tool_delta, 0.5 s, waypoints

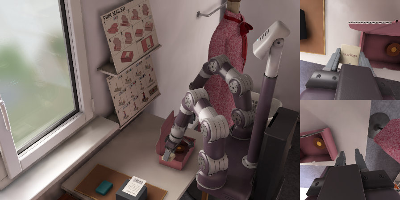R 250 1276 1699, -5 99 -9, 43 10 90, 30. L 95 1279 1391, -24 97 4, 52 10 85, 54. Base. Camera 2151, 0 55 83, 100 0 0

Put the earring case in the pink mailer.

R500500500 L512603512494525486498 B500500500
